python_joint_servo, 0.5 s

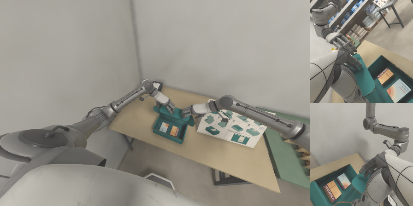R joints 55 50 -67 104 107 -45 -64, 565 -72 1023, 9 24 -97, -29 94 20, 71, tips 12 8 134, 25 94 135, 6 95 135, -12 95 131. L joints 30 32 -28 102 80 -77 -59, 584 111 1005, 11 -19 -98, 18 97 -17, 101, tips 9 8 134, 25 -110 135, 7 -110 135, -12 -111 131. Torso joints 918. Base. Camera 130 27 1613, 61 22 -76, 33 -94 0
right.servo_j([0.958, 0.880, -1.176, 1.820, 1.866, -0.787, -1.117])
right.gripper.move(0.071)
right.move_thumb(0.012, 0.008, 0.134)
right.move_index(0.025, 0.094, 0.135)
right.move_middle(0.006, 0.095, 0.135)
right.move_ring(-0.012, 0.095, 0.131)
left.servo_j([0.523, 0.564, -0.484, 1.774, 1.400, -1.352, -1.036])
left.gripper.move(0.101)
left.move_thumb(0.009, 0.008, 0.134)
left.move_index(0.025, -0.110, 0.135)
left.move_middle(0.007, -0.110, 0.135)
left.move_ring(-0.012, -0.111, 0.131)
torso.move(0.918)
base.move(0.000, 0.000, 0.000)

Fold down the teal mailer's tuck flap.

right.servo_j([0.921, 0.841, -1.168, 1.740, 1.913, -0.794, -1.238])
right.move_thumb(0.011, 0.008, 0.134)
right.move_index(0.025, 0.095, 0.135)
left.servo_j([0.569, 0.591, -0.467, 1.769, 1.476, -1.418, -1.065])
left.gripper.move(0.084)
left.move_thumb(0.011, -0.002, 0.134)
left.move_index(0.025, -0.099, 0.135)
left.move_middle(0.007, -0.100, 0.135)
left.move_ring(-0.012, -0.101, 0.131)
